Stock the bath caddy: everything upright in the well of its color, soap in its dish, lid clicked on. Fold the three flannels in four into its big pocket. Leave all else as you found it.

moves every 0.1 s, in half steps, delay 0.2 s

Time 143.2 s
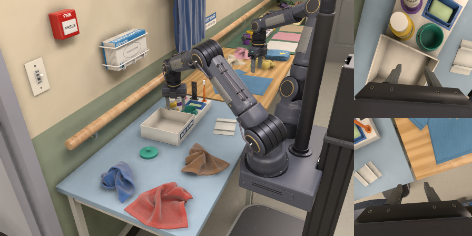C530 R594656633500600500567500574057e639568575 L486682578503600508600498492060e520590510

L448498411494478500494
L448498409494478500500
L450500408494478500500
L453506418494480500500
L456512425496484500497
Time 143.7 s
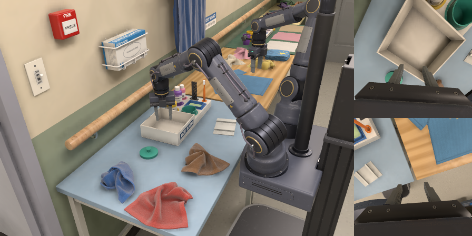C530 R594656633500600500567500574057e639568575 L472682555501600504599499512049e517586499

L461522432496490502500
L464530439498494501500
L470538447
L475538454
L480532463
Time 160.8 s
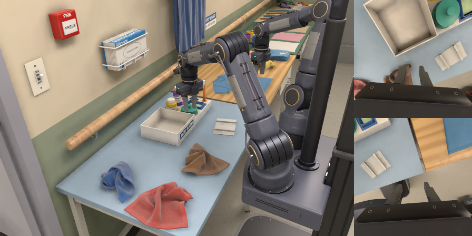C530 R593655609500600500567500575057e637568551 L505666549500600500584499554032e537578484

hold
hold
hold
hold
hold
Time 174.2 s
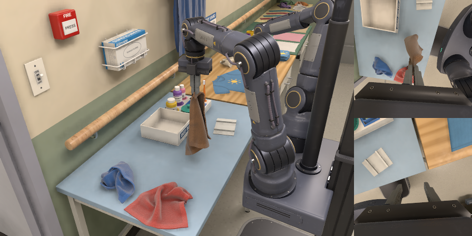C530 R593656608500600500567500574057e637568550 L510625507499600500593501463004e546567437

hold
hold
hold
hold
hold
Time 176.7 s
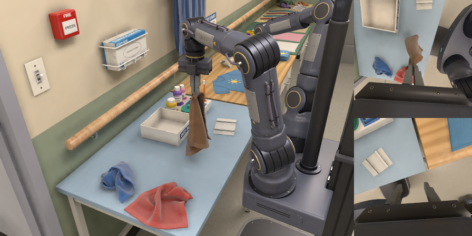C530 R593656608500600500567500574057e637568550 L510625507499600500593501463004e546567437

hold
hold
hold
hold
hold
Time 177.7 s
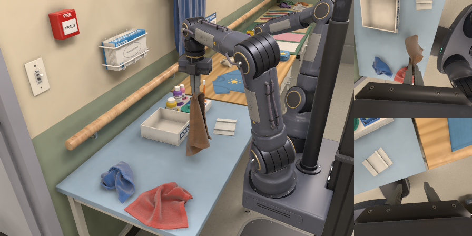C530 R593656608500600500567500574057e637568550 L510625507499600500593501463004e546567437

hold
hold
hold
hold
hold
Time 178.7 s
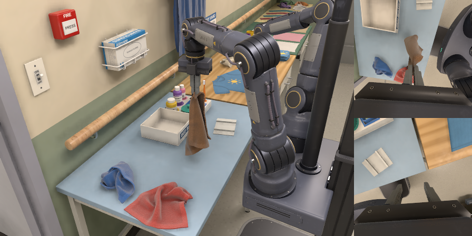C530 R593656608500600500567500574057e637568550 L510625507499600500593501463004e546567437

hold
hold
R498498494501498502500 L500498500500500500500
R492500490502496504500 L497498499500498500500
R482500483502494506500 L497498499500496500500
R476500478506492508500 L495498498500494500500
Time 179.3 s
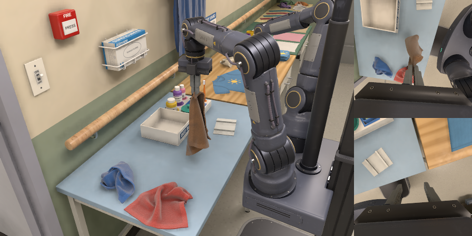C530 R592656608499600500566500575057e638568550 L510625507499600500593501463004e545567437

R469500472507490512500 L494496500500490500500
R462502466506488515497 L489496500500488500500
R455502460507484517500 L487496501500486500500
R449502454509482518500 L486496502502484499500
R442502448511480521500 L486494502502482499500e503498514
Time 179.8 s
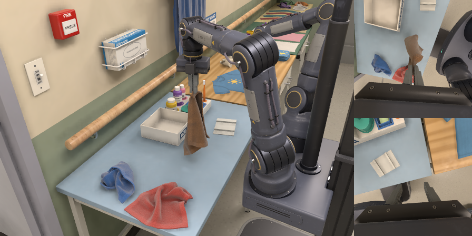C530 R584657601490599504559503581057e641568546 L507624508500600499596500471004e545567439

R433502443510478524496 L484494502500478500500
R434502445510476524500 L484494504501478502500
R433502443510476524500 L482494503501478502500
R435502440512478525500 L481494501500478500500
R432502439511478526497 L484494502500478500500
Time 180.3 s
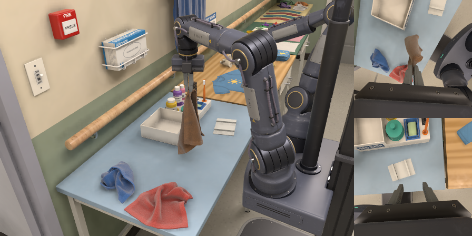C530 R568658588470595510542504591050e645568542 L503623509499600500599501488004e545566443

R433502441510478524500 L484496502500478500500
R433502441508478525500 L482494503500478500500
R431502437507478527500 L482494503500478500500
R437500441504482526500 L484494502500480500500
R461500462503488518500 L491496499500486500500
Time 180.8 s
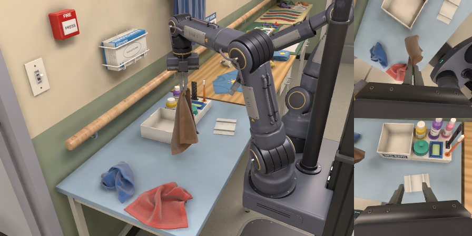C530 R550658573448585510522502597047e644569545 L498622510500600500600500508004e543567447

R485500485e498502516 L497498499
Re504504516
hold
Re505506511
hold
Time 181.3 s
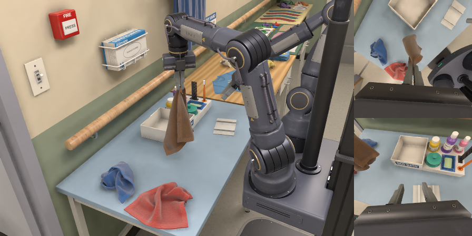C530 R543659567438578507515503599047e643569549 L496621510500600500599500515004e543567448

Re506506515
hold
R501498497e506506515
Re506506515
hold
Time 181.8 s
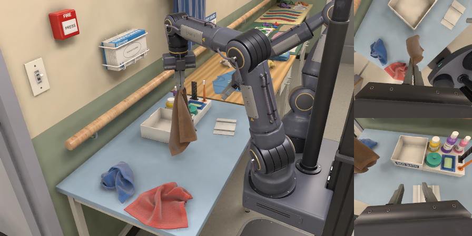C530 R543659567439579507515503599047e645571552 L496621510500600500599500515004e543567448

Re505506513
hold
Re507508517
R482500483500496506500 L497498499500494500500
R455500458503488518500 L490496502500486500500
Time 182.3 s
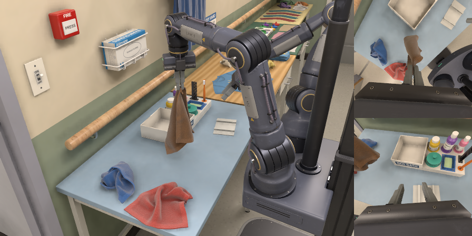C530 R543659567439579507515503599047e646572556 L496621510500600500599500515004e543567448

R441502444504484524500 L484496502500480500500
R442502444502484525500 L486494502500480500500
R446500447501486523500 L487494501501484502500
R442498444500486526500e420480472 L486494502501482502500
R437500437501484528500e402482462 L484496502500480500500
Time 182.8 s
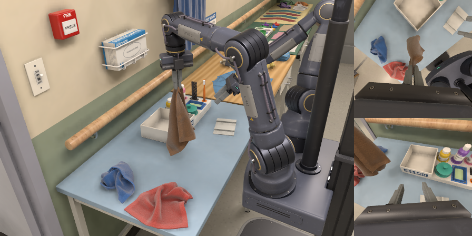C530 R531659556426568501504503600047e632568554 L493621511500600499596500528004e542567450

R435500431501484528500e393488460 L482496503502478499500
R439502441498486527500e394498463 L484494502502478499500
R443500445500486526500 L484492502500478500500
R452500451501486523500 L484494502500478500500
R460498460499488520500 L484494504500478500500
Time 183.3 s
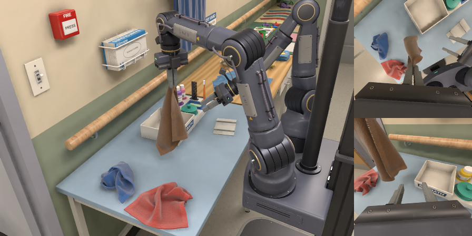C530 R515660541413549490490502599047e606566544 L488620512500600500590500544004e540568454

R467498468498492516500 L484494504500478500500
R477498475498494512500 L484494504500478500500
R484498481501494508500 L484494502500478500500
R491498489 L484496502501480502500
L484496504501482502500
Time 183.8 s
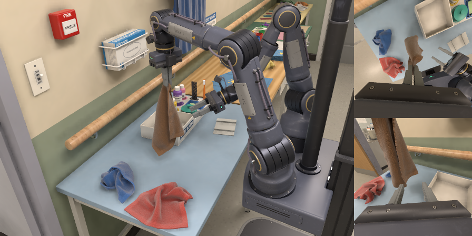C530 R505660532408536483482501598047e593569540 L483618513501600500580499561004e538570458

R501500497499500503500 L488496503500484500500
R502500499 L490494502500486500500
R502500499500500500500 L492496501500488500500
L496496500500490500500
L498498501500492500500
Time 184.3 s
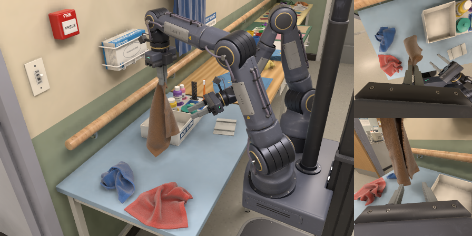C530 R504660531408534482481500598047e591569539 L479617514500600500570500571004e536571461

L498498501
hold
hold
hold
hold
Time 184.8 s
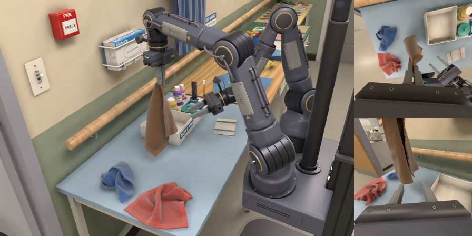C530 R504660531408534482481500598047e592569539 L478617514500600500567500574004e536571462

hold
R503498501 L504498498
hold
R503500501
hold
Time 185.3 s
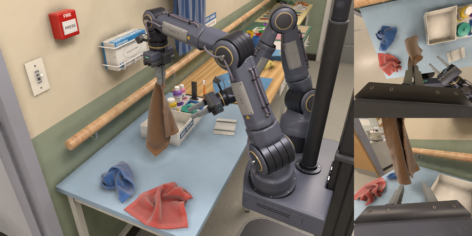C530 R504660531408534482481500598047e592569540 L479617514500600500567500574004e536571462

hold
hold
hold
hold
hold
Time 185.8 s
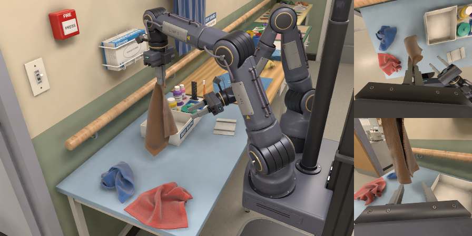C530 R504660531408534482481500598047e592569540 L479617514500600500567500574004e536571462

hold
hold
hold
hold
hold
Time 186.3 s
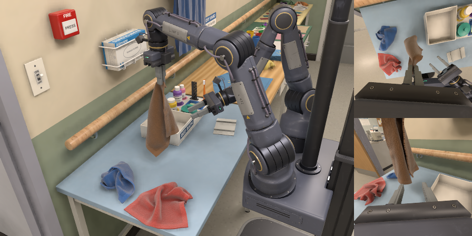C530 R504660531408534482481500598047e592569540 L479617514500600500567500574004e536571462

hold
hold
hold
hold
hold
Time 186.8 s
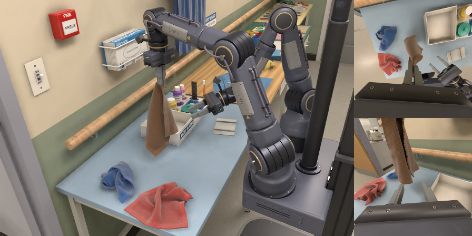C530 R504660531408534482481500598047e592569540 L479617514500600500567500574004e536571462

hold
hold
hold
hold
hold
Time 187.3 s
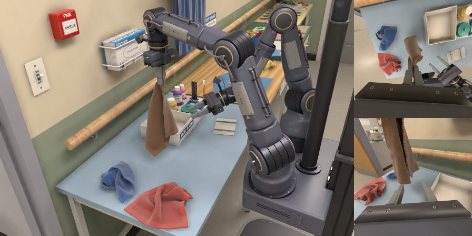C530 R504660531408534482481500598047e592569540 L479617514500600500567500574004e536571462

hold
hold
hold
hold
hold
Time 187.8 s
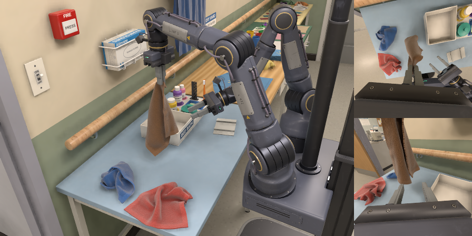C530 R504660531408534482481500598047e592569540 L479617514500600500567500574004e536571462

hold
hold
hold
hold
hold
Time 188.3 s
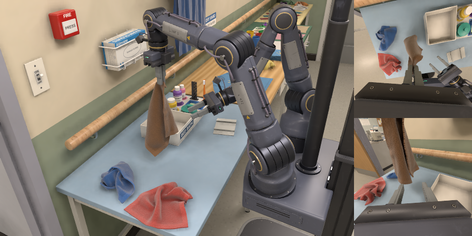C530 R504660531408534482481500598047e592569540 L479617514500600500567500574004e536571462

hold
R498502501500500500497
R494506500500500500494
R485512500
R476516499
R470522499
R465526499
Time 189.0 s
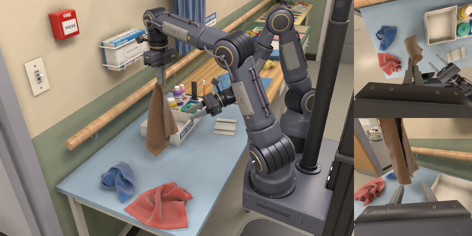C530 R501663532408534482481500598047e587571539 L479617514500600500567500574004e536571462

R463528500
R463526500
R467524498500500500495
R471520499e462522487
R473516498500500500495
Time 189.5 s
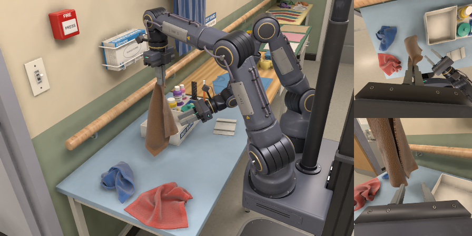C530 R492670532408534482480500598036e575577537 L479617514500600500567500574004e536571462

R475510497
R477508496
R481506495
R481502495
R481500495
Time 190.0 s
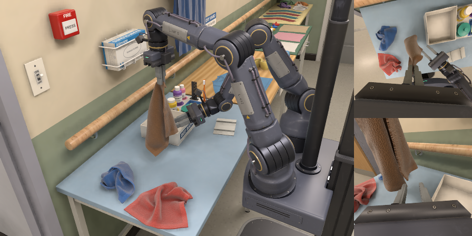C530 R485673531408535482480500598031e569581535 L479617514500600500567500574004e536571462

R482498494
R487492495
R489486494
R491482495
R491482495
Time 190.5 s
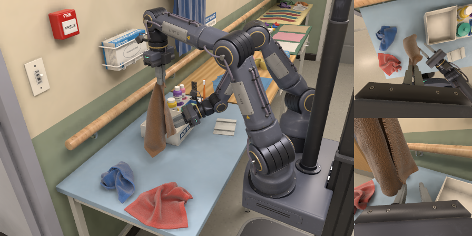C530 R480672530408535482481500598031e568581534 L479617514500600500567500574004e536571462

R491482495
R493484494
R496488495
R497492499
R500494500
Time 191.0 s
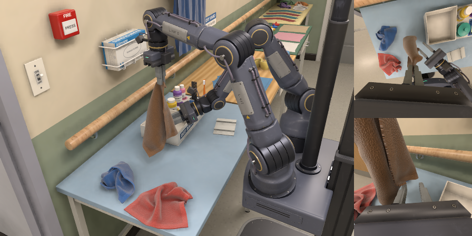C530 R478668528408535482480500598031e570580534 L479617514500600500567500574004e536571462

L503498501
R502498499
hold
hold
hold
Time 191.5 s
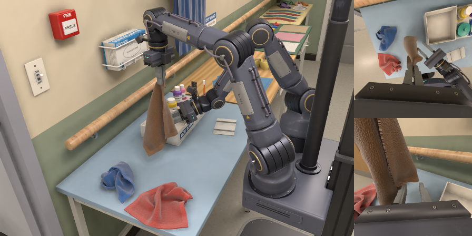C530 R477668528408535482480500598031e570579534 L479617514500600500567500574004e536571462

hold
hold
hold
hold
hold
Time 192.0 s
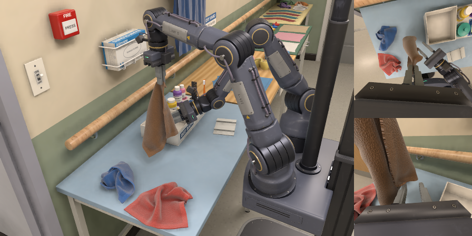C530 R477668528408535482480500598031e570579534 L479617514500600500567500574004e536571462

hold
hold
hold
hold
hold
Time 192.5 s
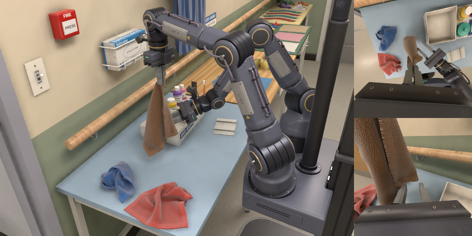C530 R477668528408535482480500598031e570579534 L479617514500600500567500574004e536571462

hold
hold
hold
hold
hold
hold
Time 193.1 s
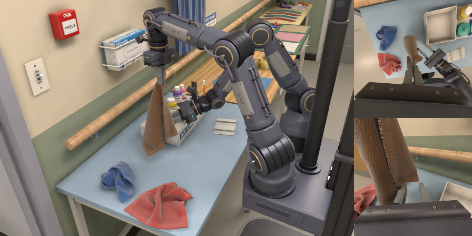C530 R477668528408535482480500598031e570579534 L479617514500600500567500574004e536571462

hold
hold
hold
hold
hold
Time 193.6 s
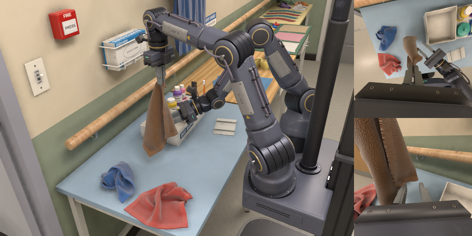C530 R477668528408535482480500598031e570579534 L479617514500600500567500574004e536571462

hold
R502500499
R504504498
R506508500
R508512499
R508514499
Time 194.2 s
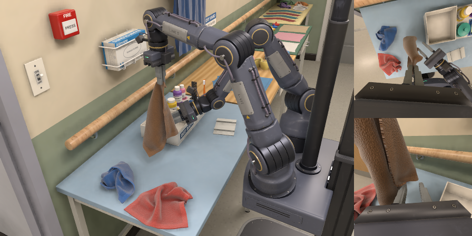C530 R478669528408535482480500598031e569580534 L479617514500600500567500574004e536571462

R508516499
R509516496
R508514494500500500504
R508508493
R506506493
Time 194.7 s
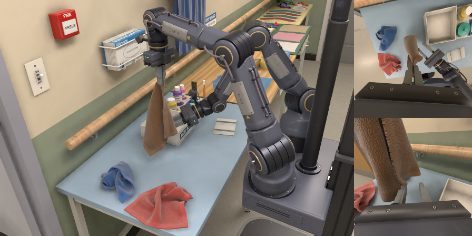C530 R479673528408535482481500598031e567582533 L479617514500600500567500574004e536571462

R505504496
R503502497
hold
hold
hold
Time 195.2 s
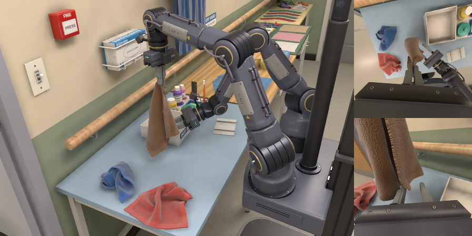C530 R480674527408535482480500598035e566582532 L479617514500600500567500574004e536571462

hold
hold
hold
hold
hold
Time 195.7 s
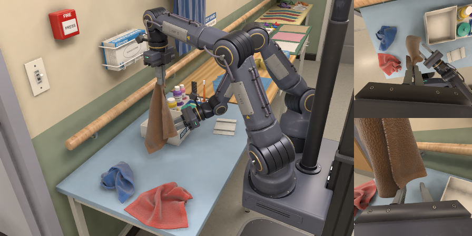C530 R480674527408535482480500598035e566582532 L479617514500600500567500574004e536571462

hold
hold
hold
hold
R502498499503506501500
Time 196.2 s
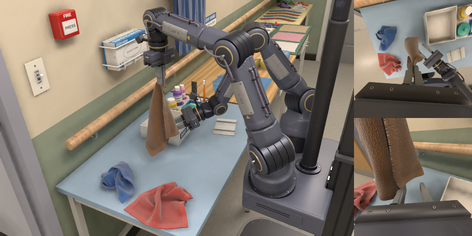C530 R480674527408535482480500598035e566582532 L479617514500600500567500574004e536571462

R504498498505512502500
R506498498507520501500
R506500500507524501500e505504429
R506500500510526503500
R506498500510528503500
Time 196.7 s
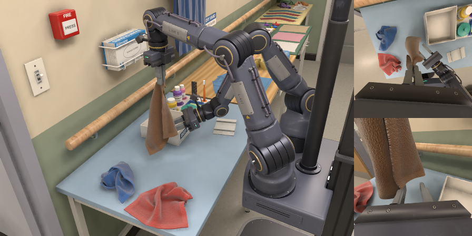C530 R480674526406534492491496599035e567582522 L479617514500600500567500574004e536571462

R506498500510528503500
R507498501510528503500
R507494501510524503500
R506490500507520501500
R502486499504512500500
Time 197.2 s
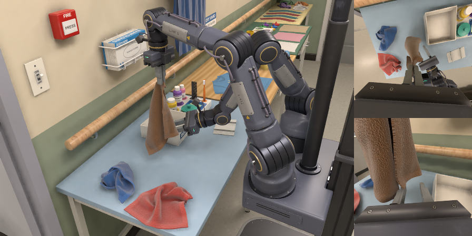C530 R482674527407532518514488598035e570586502 L479617514500600500567500574004e536571462

R498480496
R497478499
R497478499
R497478499
R497480499
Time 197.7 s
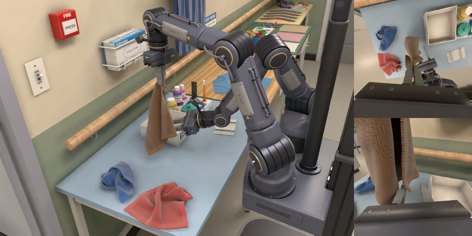C530 R481670526408531525521485597035e574585498 L479617514500600500567499574004e536571462

R499486498
hold
hold
hold
hold
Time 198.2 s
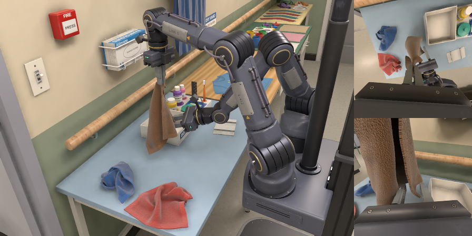C530 R480667526408531525521485597035e576583498 L479617514500600500567499574004e536571462

hold
hold
hold
hold
hold
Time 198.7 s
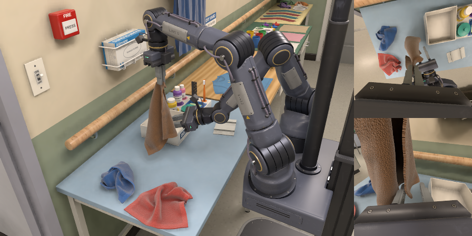C530 R480667526408531525521485597035e576583498 L479617514500600500567499574004e536571462

hold
hold
hold
hold
hold
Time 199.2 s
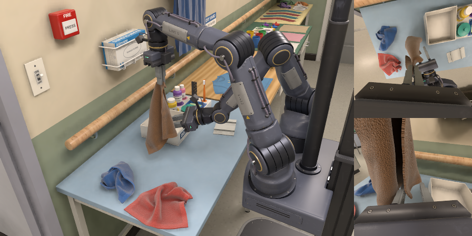C530 R480667526408531525521485597035e576583498 L479617514500600500567499574004e536571462

hold
hold
hold
hold
hold
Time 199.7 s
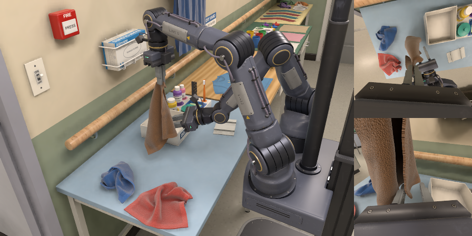C530 R480667526408531525521485597035e576583498 L479617514500600500567499574004e536571462

hold
hold
R503498501500500500464
hold
hold
hold
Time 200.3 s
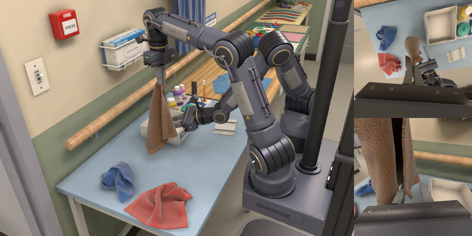C530 R480667526408531525521485597027e576583498 L479617514500600500567499574004e536571462

hold
hold
hold
hold
hold
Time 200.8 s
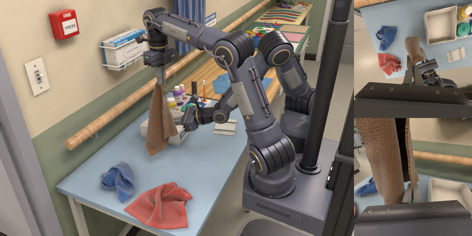C530 R480667526408531525521485597003e576583498 L479617514500600500567499574004e536571462

hold
hold
hold
hold
hold
